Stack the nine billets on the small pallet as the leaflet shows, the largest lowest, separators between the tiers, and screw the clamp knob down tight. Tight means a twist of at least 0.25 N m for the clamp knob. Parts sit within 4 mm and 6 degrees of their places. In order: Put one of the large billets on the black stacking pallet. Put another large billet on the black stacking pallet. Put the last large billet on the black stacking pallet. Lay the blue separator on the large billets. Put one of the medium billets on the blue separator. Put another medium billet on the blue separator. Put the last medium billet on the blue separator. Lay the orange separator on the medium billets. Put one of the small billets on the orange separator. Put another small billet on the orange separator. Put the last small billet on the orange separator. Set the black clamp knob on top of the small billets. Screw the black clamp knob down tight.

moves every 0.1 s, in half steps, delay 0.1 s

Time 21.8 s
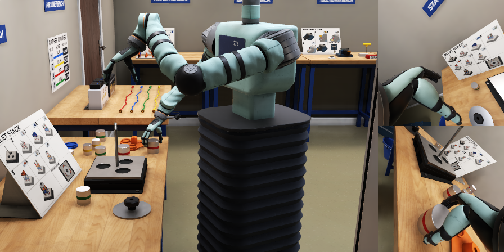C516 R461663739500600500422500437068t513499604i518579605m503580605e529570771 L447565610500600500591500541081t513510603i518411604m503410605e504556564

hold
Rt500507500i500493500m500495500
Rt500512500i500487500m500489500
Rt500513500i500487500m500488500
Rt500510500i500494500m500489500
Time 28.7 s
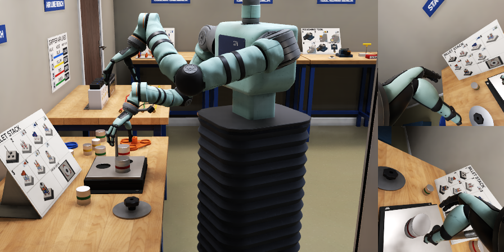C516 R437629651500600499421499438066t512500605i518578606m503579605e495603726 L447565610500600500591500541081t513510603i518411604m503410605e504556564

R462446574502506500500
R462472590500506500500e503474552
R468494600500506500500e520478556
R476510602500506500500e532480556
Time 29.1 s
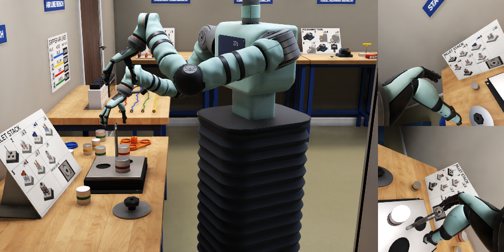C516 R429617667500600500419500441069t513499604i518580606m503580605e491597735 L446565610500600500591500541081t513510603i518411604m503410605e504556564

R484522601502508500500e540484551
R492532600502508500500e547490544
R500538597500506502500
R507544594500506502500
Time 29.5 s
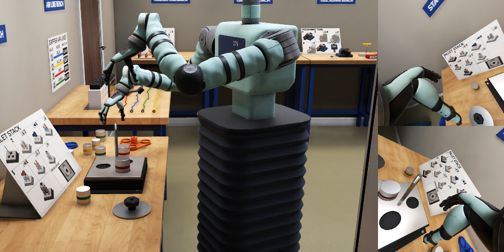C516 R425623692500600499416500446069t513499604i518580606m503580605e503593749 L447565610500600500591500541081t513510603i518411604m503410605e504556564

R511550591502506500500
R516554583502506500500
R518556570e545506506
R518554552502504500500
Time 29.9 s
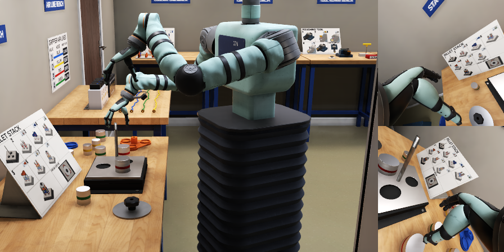C516 R427635712500600500414500450069t513499604i518580606m503580605e514592754 L447565610500600500591500541081t513510603i518411604m503410605e504556564

R515552532
R508544515
R505532503
R502514500
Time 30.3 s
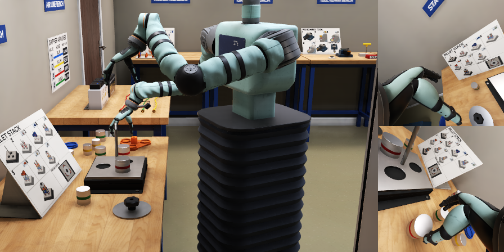C516 R429645718501600500413500451069t513499604i518580606m503580605e517594753 L447565610500600500591500541081t513510603i518411604m503410605e504556564

hold
hold
R504520497500500502500t500502500i500498500m500498500
R504544497t500504500i500499500m500499500
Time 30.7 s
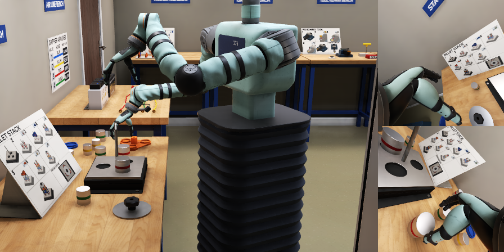C516 R429648719500600500413500451069t513499604i518580606m503580605e518595751 L447565610500600500591500541081t513510603i518411604m503410605e504556564

R502550498t500509501i499495501m500497500
R502548498t500502500i499500500m500499500
R502540500500502500500t500498500i500500499
R502528500i500501499
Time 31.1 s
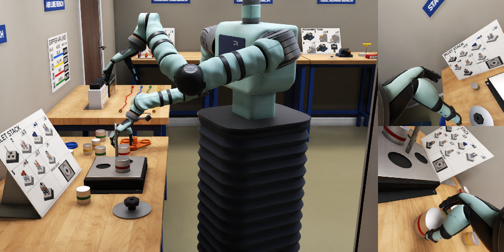C516 R429659718500600500413500451060t513505605i517577606m503578605e517598748 L447565610500600500591500541081t513510603i518411604m503410605e504556564

R504512497
R504500499500500502500
Rt500499500
hold
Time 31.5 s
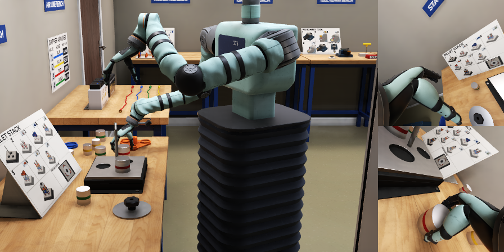C516 R429663718500600500413500451064t513501605i517578605m503578605e517599746 L447565610500600500591500541081t513510603i518411604m503410605e504556564

Rt500502500i500496500m500497500
Rt500508500i500491500m500492500
R502494500500498500500t500511500i500487500m500488500
Rt500511500i500494500m500489500
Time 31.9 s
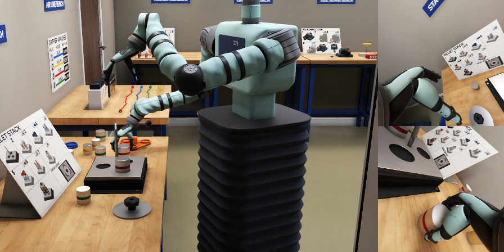C516 R429663718500600500413500451055t513505605i517572605m503573605e517599746 L447565610500600500591500541081t513510603i518411604m503410605e504556564

Rt500499500i500501500m500495500
Rt500504500i500497500m501500500
R502492498t500511499i500492499m501498499
R503472493500504500500t501518498i500488499m500496499e506502499
R504450485500508500500m500495499e510502501
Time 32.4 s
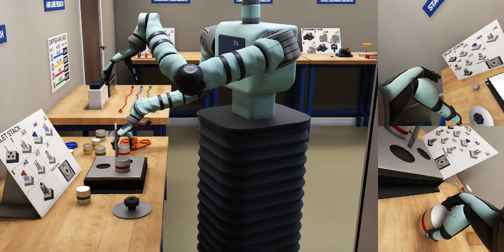C516 R429662718500600500413500451050t513507605i518570605m504570605e517599747 L447565610500600500591500541081t513510603i518411604m503410605e504556564

R509438462500516500500t501518498i499488499m500493499e515512490
R514434441500526500500t501517498i499487499e520526469
R517438433500532500500
R517446435500534500500
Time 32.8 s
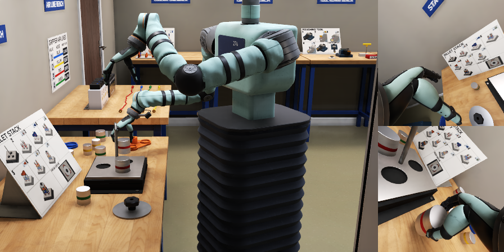C516 R431650709500600500406500465049t513508605i518570605m503569605e521602743 L447565610500600500591500541081t513510603i518411604m503410605e504556564

R519454435500534500500
R521460434500534500500
R520466430500534500500
R520476424500532500500e500526417
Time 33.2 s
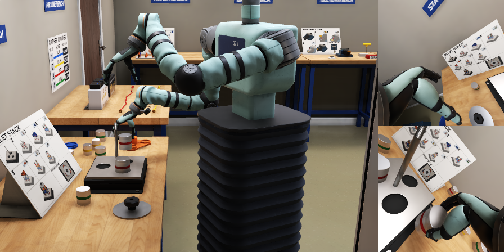C516 R435641695500600500400500491049t513507605i518569605m503569605e524610729 L447565610500600500591500541081t513510603i518411604m503410605e504556564

R517492419500530500500e489516439
R513506419500526500500e480508458
R507518434500520500500e478504473
R504526455500514500500e480500485
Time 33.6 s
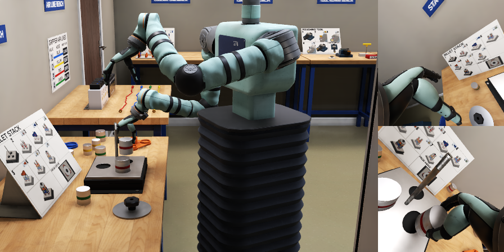C516 R438641678500600500401500513049t513507605i518569605m503569605e523614715 L447565610500600500591500541081t513510603i518411604m503410605e504556564

R503528477500508500500e489500495
R503522493
R504510497
hold
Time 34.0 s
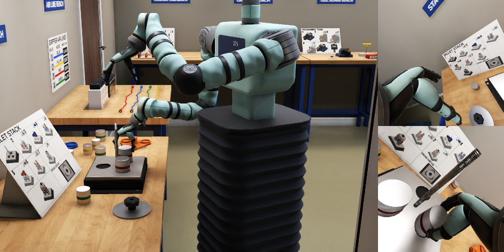C516 R438648674500600500402500519049t513507605i518569605m503569605e520614713 L446565610500600500591500541081t513510603i518411604m503410605e504556564

hold
hold
R500494500
R500496502
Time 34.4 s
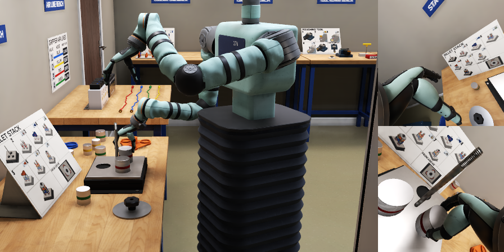C516 R438648674500600500402500518049t513507605i518569605m503569605e520614714 L447565610500600500591500541081t513510603i518411604m503410605e504556564

R500504502
R502512500
hold
R504498499
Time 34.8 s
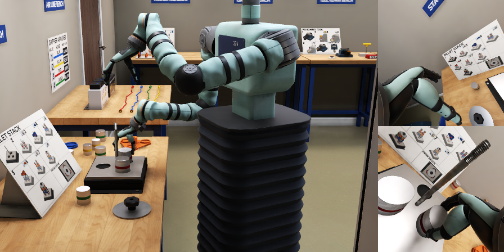C516 R437650674500600500402500518049t513507605i518569605m503568605e520614714 L447565610500600500591500541081t513510603i518411604m503410605e504556564

hold
hold
R502500500t500509500i500494500m500497500 L509512479500504500500e512506474
Rt500501500i500500501m500499500 L516530455500508500500e528512443
Rt500499500i500501500m500501500 L521544434500514500500e545530431
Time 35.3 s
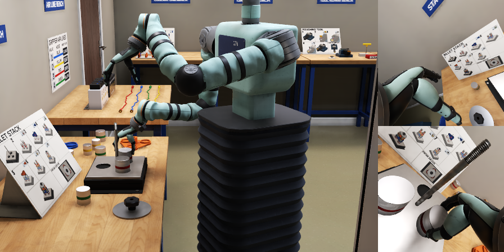C516 R437650674500600500402500518049t513507605i518569605m503568605e520614714 L447567608500600500592500540081t513510603i518411604m503410605e505556562

R502494500t500499500i500502500m500502500 L523552422500518500500
R502468500t500498500m500503500 L525556420500518500500
R496444501t500498500i500503500m500503500e486498500 L527558419500518500500
R469440512500490500500t500493500i500507500m500508500e456490516 L527556419500522500500
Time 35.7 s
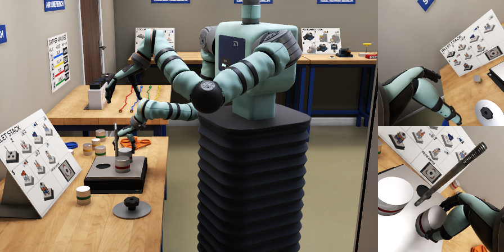C516 R437648674500600500402500518054t513505605i518571606m503570605e521614713 L452578592500600500596500529081t513510603i518411604m503410605e518567548

R437444527500480500500t500495500e434482530 L525556420500524500500
R419456538500474500500t500497500 L523558420500524500500
R411468543500474500500t500499500i500503500m500504500 L525560420500526500500
R404482536500478500500 L525558420500526500500
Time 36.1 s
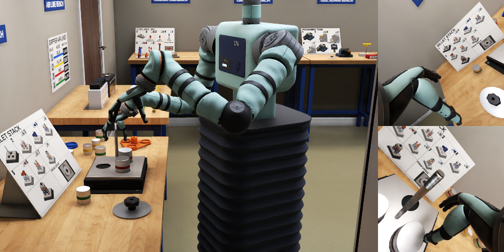C516 R425637679500600500400500505066t513499605i518578606m503578605e508610720 L457592574500600500599500511081t513510603i518411604m503410605e536577537

R402494522500484502500 L525558420500526500500
R410504509500490502500 L527558417500526500500
R421508501498494502500 L527558417500526500500
R435508497498496502500 L525558418498524500500e546512494
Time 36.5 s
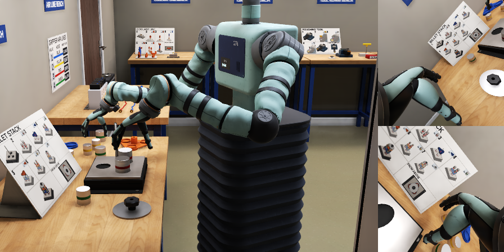C516 R402636684501600500400501492069t513499605i518580606m503580605e487601721 L463607554500600501599500488081t513510603i518411604m503410605e556581531

R451506497 L525558420498524500500e536512499
R474502500 L525556422500522500500e528508498
L525554422500518500500
L524550430498516500500
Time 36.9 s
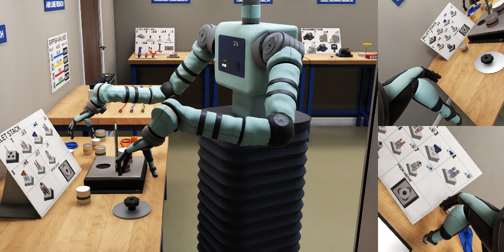C516 R392637683500600500400500491069t513499605i518580606m503580605e482598719 L467619537500600501596500473081t513510603i518411604m503410605e562583530

L520542439498514502500
L517536451498510500500
L513526464498508500500
L507514481
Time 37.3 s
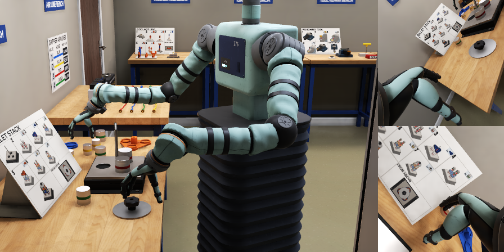C516 R393637683500600500400500491069t513499605i518580606m503580605e482598719 L472630523500600501593500463081t513510603i518411604m503410605e563584530

L503502493
hold
hold
hold
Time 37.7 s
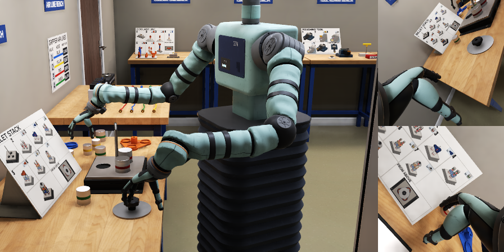C516 R393637683500600500400500491069t513499605i518580606m503580605e482598719 L472632520500600500592501461081t513510603i518411604m503410605e562584531

hold
R500498502 L502496502
R500500502 L502494502
hold
hold
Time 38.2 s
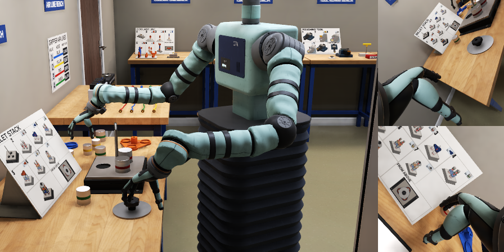C516 R392638684500600500400500491069t513499605i518580606m503580605e482598719 L472632521500600500592500461081t513510603i518411604m503410605e563584531

hold
L502496502
R502496502
hold
Re494508503 Le497508496
R500496500e492514503 Le499514494
Re494518501 L500496502e499514492
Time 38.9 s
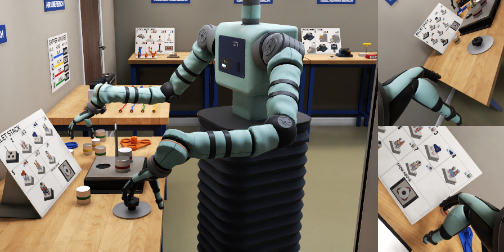C516 R392637684500600500400500491069t513499605i518580606m503580605e482599719 L473631521500600500592500461081t513510603i518411604m503410605e563584530

Re494518501 Le499512492
R502494502e494522503 L502494502e499514490
Re492524503 Le500516488
Re492526501 Le498516488
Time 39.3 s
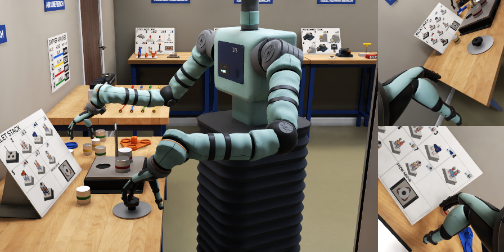C516 R392637684500600500400500490069t513499605i518580606m503580605e481605720 L473631521500600500592500461081t513510603i518411604m503410605e564589528

Re490528499 Le498518488
Re488532500 Le498520486
Re486534500 Le498520484
Re486534500 L502494500e498520484
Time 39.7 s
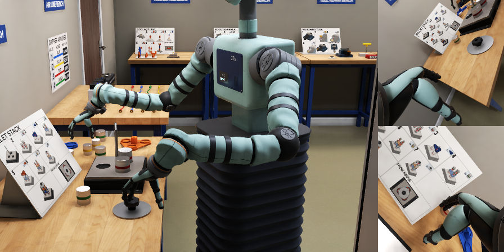C516 R392637684500600500400500491069t513499605i518580606m503580605e479610721 L473631521500600500592500461081t513510603i518411604m503410605e564592526

R502494500e484534500 L502494500e498520484
Re484534498 Le496520484
Re484534498 Le496520484
Re482534499 Le496518484
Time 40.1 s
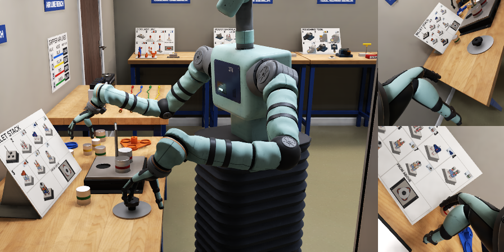C516 R392637684500600500400500491069t513499605i518580606m503580605e477618721 L473631521500600500592500461081t513510603i518411604m503410605e564596522

Re479534497 Le495520482
Re479536495 Le495520482
Re477534495 Le493518483
Re477532495 Le494518485
